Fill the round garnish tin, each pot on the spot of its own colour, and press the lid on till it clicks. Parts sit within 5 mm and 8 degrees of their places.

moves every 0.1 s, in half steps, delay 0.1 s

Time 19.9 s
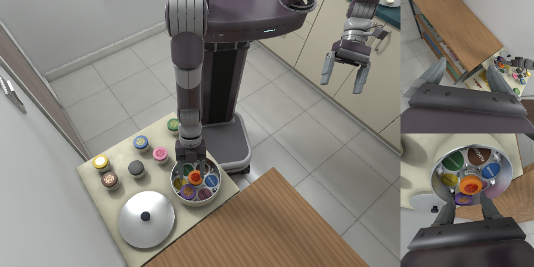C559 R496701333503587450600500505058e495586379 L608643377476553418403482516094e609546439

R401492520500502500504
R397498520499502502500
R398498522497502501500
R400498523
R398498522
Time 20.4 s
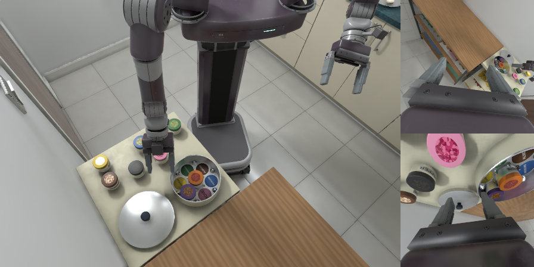C559 R469700337503586448600500505063e474583382 L608643377477553418403482516094e609546439

R398498522499502502500
R398498522497502501503
R398498522497502501500
R399498521
R398498522499502502500
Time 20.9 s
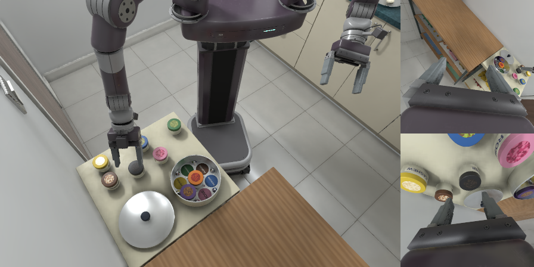C559 R442700342502585447600500504066e453585389 L608642377477553418403482516094e609546439

R403500522
R411506522497502501500
R421512520
R442514513
R464514508
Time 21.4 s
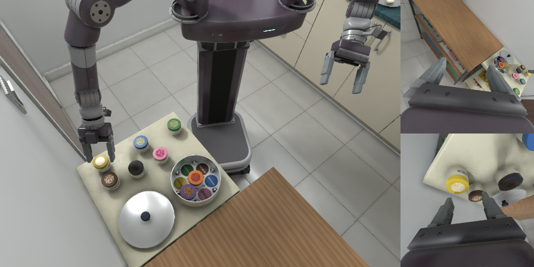C559 R417702347502584446600500503066e438590397 L607642377477553418403482516094e609546439

R484508506
hold
hold
hold
R505506498
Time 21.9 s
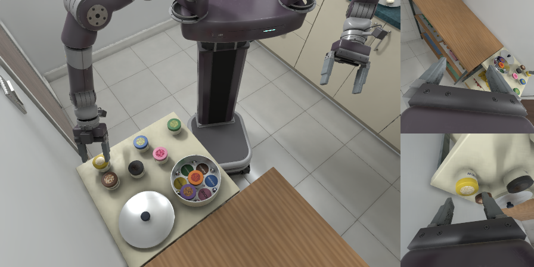C559 R414704347501584446600500503066e435593399 L608642377477553418403482516094e609546439

R506516496500502500500
R505518498
R504516502
R504508502
hold
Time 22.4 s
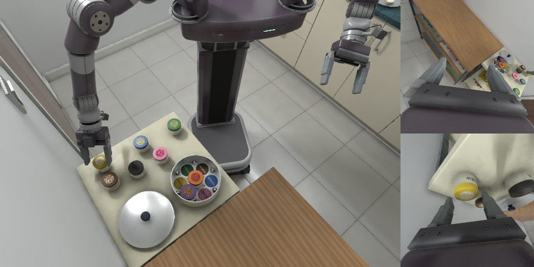C559 R415708346501584446600500502066e435597398 L607642377477553418403482516094e609546439

hold
R501496503500500500460
R501498503500500500460
R501498503500500500460
R501498503500500500490
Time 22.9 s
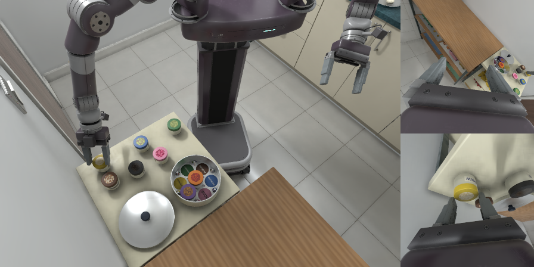C559 R415708346501584446600500502053e435597398 L608642377477553418403482516094e609546439

R502494501500498500490
R504476502500492500490
R509454500499484502500
R523436497499476502500
R537428495500468500500
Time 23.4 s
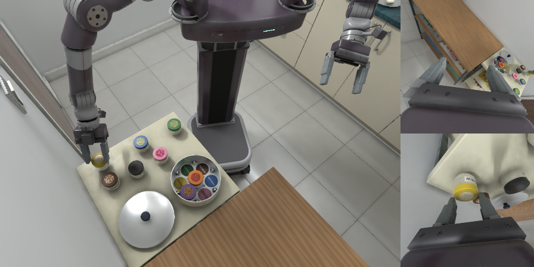C559 R416702346505584446600501510053e435593398 L607642377477553418403482516094e609546439

R552438491501464498500
R566458485501462498500
R582476484500462500500
R592486480500460500500
R599492479500460500500
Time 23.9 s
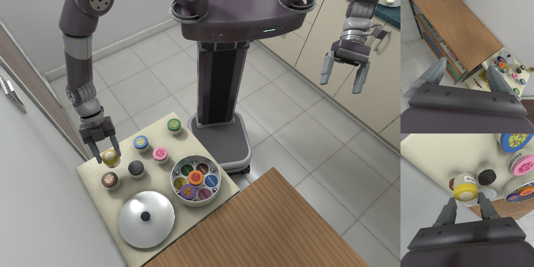C559 R433691343522585451591501542053e440581396 L607642377477553418403482516094e609546439

R599494479500462500500
R593496482499462497500
R585498485499462497500
R576498488500462500500
R569498487500462500500
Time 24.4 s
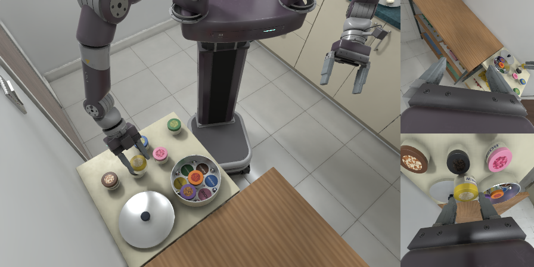C559 R457690338538585462570500571053e451580387 L608643377477553418403482516094e609546439

R567498488500462500500
R566498490500462500500
R566498490498462499500
R566498490499464497500
R566504490500468500500
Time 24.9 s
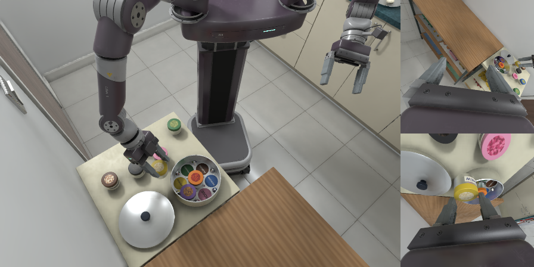C559 R475691335549585478541500591053e460582381 L608643377477553418403482516094e609546439

R562506488500476500500
R552508491500486500500
R538508493498492499500
R521506498
R506500501
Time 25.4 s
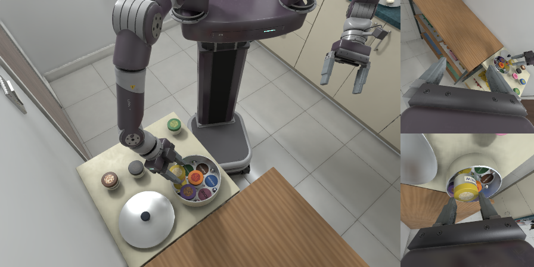C559 R489693332552584486525500597053e469586376 L608643377477553418403482516094e609546439

hold
hold
R502508501
R504520502
R502530501
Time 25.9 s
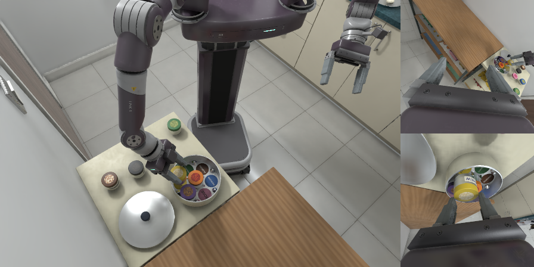C559 R490695332552584486525500597053e470587375 L608642377477553418403482516094e609546439

R501534503
R501536503
R501536503
R499530502
R499522502500500500510
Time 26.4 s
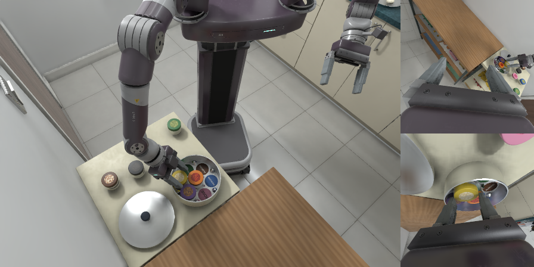C559 R490705332552584486525500597053e469596374 L608642377477553418403482516094e609546439

R501510503500500500506
R501502503
hold
R500494504
R497478507
